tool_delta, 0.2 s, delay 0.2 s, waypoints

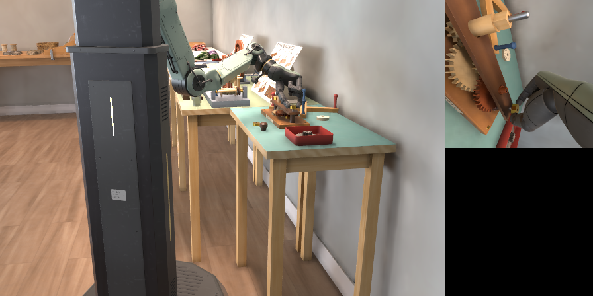R 264 329 1650, 9 71 -70, 99 0 13, 11, tips 19 35 149, 21 76 150, 8 54 76, -13 52 67. Base. Camera 1216, 0 29 96, 100 1 0

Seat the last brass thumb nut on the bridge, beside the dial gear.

R487504488500500500489t501516495i502484495m500499500r500500500 B500500500
